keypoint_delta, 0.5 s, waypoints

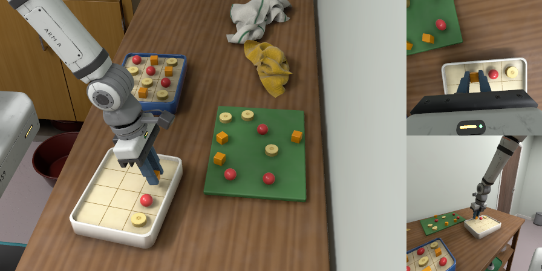R -125 768 740, 28 96 -7, -26 0 -97, 20. Base. Camera 840, -2 67 74, 100 3 0

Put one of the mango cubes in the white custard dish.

R499519500505499515497499486 B500500500
